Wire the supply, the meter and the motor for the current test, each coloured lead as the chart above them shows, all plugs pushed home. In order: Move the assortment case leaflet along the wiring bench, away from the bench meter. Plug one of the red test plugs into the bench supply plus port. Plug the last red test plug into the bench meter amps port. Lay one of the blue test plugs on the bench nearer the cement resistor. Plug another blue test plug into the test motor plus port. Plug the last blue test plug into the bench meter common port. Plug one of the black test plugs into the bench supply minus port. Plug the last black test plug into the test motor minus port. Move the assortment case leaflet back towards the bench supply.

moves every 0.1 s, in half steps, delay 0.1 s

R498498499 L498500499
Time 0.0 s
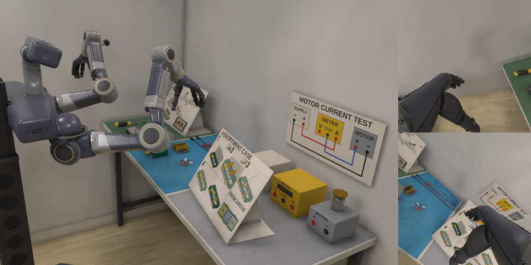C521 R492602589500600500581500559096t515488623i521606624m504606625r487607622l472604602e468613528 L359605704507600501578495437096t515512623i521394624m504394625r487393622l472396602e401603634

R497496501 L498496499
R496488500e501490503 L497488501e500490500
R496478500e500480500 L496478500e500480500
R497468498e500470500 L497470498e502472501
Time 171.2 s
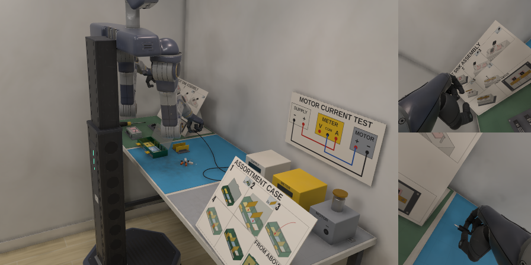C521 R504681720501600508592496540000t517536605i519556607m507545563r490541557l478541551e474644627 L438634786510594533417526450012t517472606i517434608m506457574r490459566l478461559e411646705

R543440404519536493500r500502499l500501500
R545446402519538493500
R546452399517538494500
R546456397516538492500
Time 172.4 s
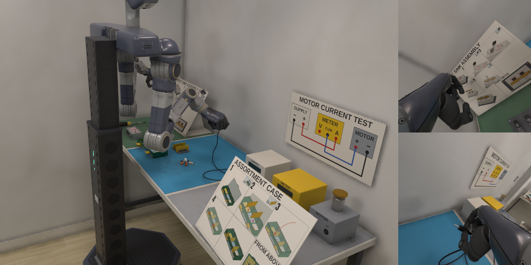C521 R536652653529594516586481453000t517536605i519556607m507545562r490543556l478542551e462644597 L438634786509594533417526450012t517472606i517434608m506457574r490459566l478461559e411646705

R543472404498532501500t503518490i504480485
R539474411498528499500
R531478430499520496500
R524486448499514498500
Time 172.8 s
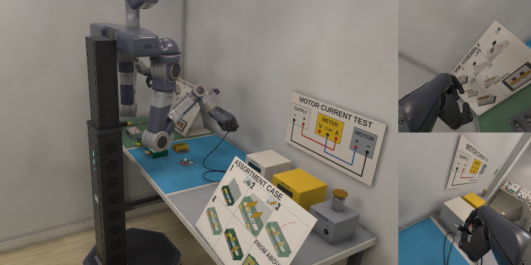C521 R545647634532594509575481437000t517536605i519556607m507545562r490543556l478542551e460644599 L438634786509594533417526450012t517472606i517434608m506457574r490459566l478461559e411646705

R511492472
R502496491499502498500
hold
hold
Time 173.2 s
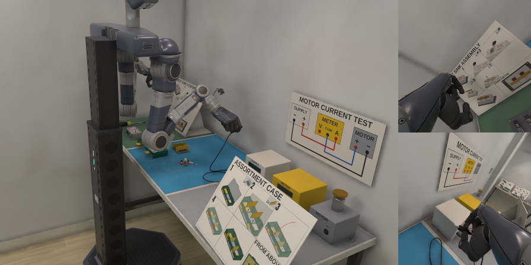C521 R547646631533594508573480434000t517536605i519556607m507545562r490543556l478542551e460644600 L438634786509594533417526450012t517472606i517434608m506457574r490459566l478461559e411646705

hold
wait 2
R498500501
hold
hold
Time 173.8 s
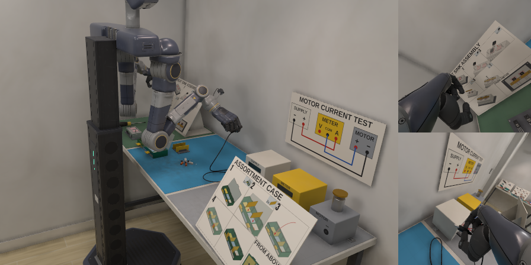C521 R547646631533594508573480434000t517536605i519556607m507545562r490543556l478542551e460644600 L438634786509594533417526450012t517472606i517434608m506457574r490459566l478461559e411646705

hold
B500497501
B501486503
B502471507
B503458510
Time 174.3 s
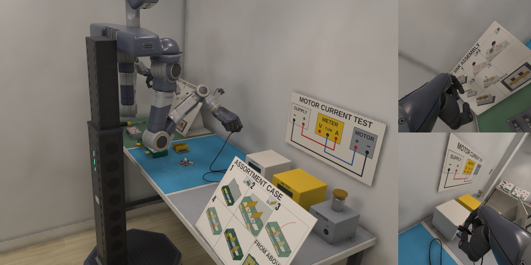C521 R550645629533594508573479435000t517536605i519556607m507545562r490543556l478542551e464644595 L439635783510594532418526449012t517472606i517434608m506457574r490459566l478461559e414646700

B504449511
B505445512
B505445512
B504451511
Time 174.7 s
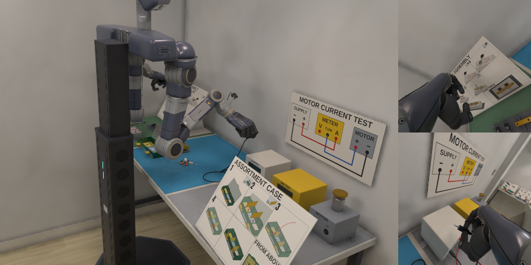C521 R567646613532594510576480438000t517536605i519556607m507545562r490543556l478542551e481644578 L451634762508594533420526446012t517472606i517434608m506457574r490459566l478461559e427646681

Rt504518491 B503461509
R493496504 B502473506
B501487503
hold
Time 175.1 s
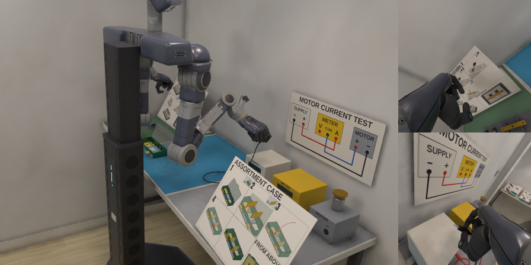C521 R575646605532594510577481440000t518536605i519556607m507545562r490543556l478542551e490644569 L456634753507594534421526444012t517472606i517434608m506457574r490459566l478461559e434646671

hold
hold
hold
hold
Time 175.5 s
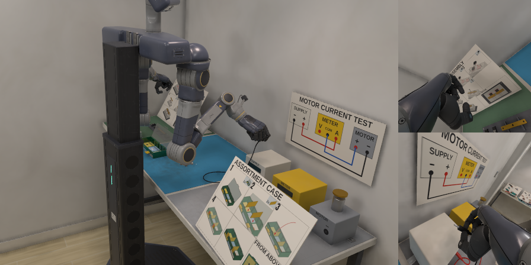C521 R574646607532594510577480440000t518536605i519556607m507545562r490543556l478542551e490644570 L455635754507594533421526444012t517472606i517434608m506457574r490459566l478461559e434646671

hold
hold
hold
R510500466500502500500
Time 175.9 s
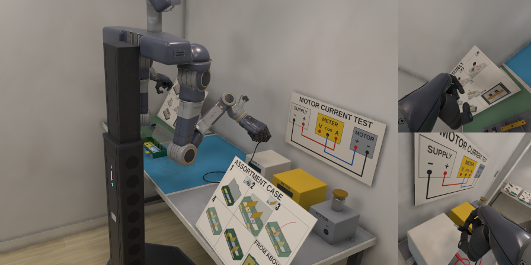C521 R575646606532594510577480439000t518536605i519556607m507545562r490543556l478542551e490644570 L455634754507594533421526444012t517472606i517434608m506457574r490459566l478461559e434646671

R523502428498506500500
R533502402498510498500
R538504389497512494500
R539504383497512493500
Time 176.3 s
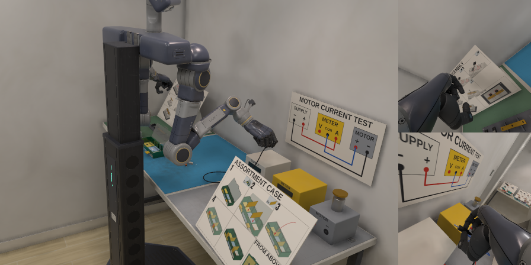C521 R582647587534594506573478435000t518536605i519556607m507545562r490543556l478542551e484643568 L455634754507594533421526444012t517472606i517434608m506457574r490459566l478461559e434646671

R539504383495512493500
R539504383493514493500
R539504383493516495500
R539504383493516497500
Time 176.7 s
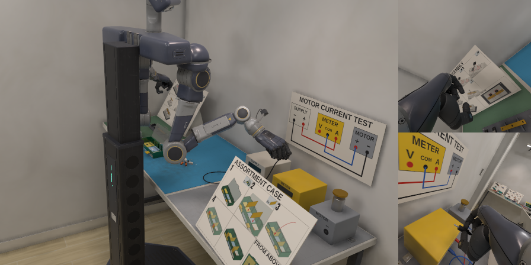C521 R591648560537593498565473429000t518536605i519556607m507545562r490543556l478542551e484644574 L455634754507594533421526444012t517472606i517434608m506457574r490459566l478461559e434646671

R541504382491516498500i504480484
R541504382492516501500
R539506383495516505500
R535516384498516509500
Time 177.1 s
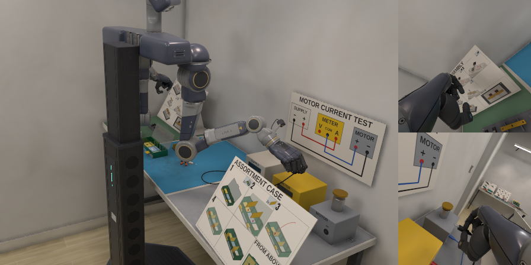C521 R600649534535593490557470423000t518536605i519555607m507545562r490543556l478542551e503645588 L455634754507594533421526444012t517472606i517434608m506457574r490459566l478461559e434646671

R525528383498516511500
R507550395498516513500
R491574408501514514500
R484592424503514514500
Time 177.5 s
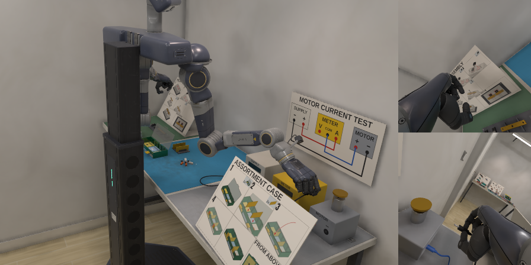C521 R601661511524596487550476417000t518536605i519555607m507545562r490543556l478542551e522642590 L455634753507594533421526444012t517472606i517434608m506457574r490459566l478461559e434646671

R484602438502514512500
R488606456500512510500
R492602469500510508500
R494584481501508506500e520492496
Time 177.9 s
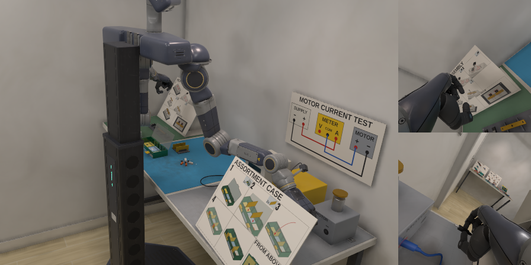C521 R598684500515598487544482412000t518536605i519555607m507545562r490543556l478542551e526640587 L455634753507594533421526444012t517472606i517434608m506457574r490459566l478461559e434646671

R499562492501504504500
R500534500
hold
hold
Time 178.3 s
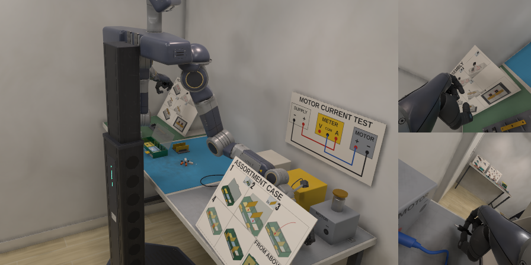C521 R598692498513598487543483411000t518536605i519555607m507545562r490543556l478542551e528640587 L455634753507594533421526444012t517472606i517434608m506457574r490459566l478461559e434646671

hold
R521498512
R543500524500498500500
R552500529498496500500
